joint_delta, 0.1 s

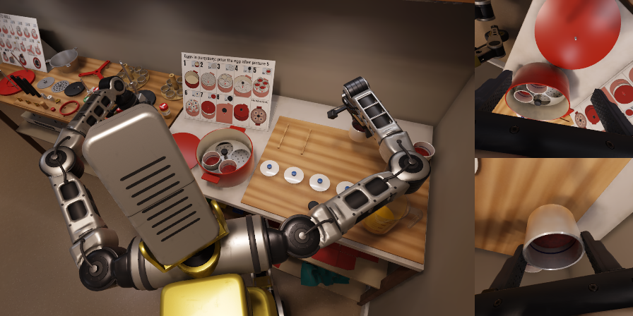R joints 109 73 -107 80 -105 90 -95, 453 -561 177, 7 -34 -94, 98 20 0, 73. L joints 107 28 -106 55 124 -88 -75, 566 175 231, -6 -31 -95, 98 -18 0, 110. Torso joints 378. Base. Camera -163 -129 964, 59 2 -81, -12 -99 -12

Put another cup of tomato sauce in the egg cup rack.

R487468514568513530605490 L500501500501500500500500 B500500500
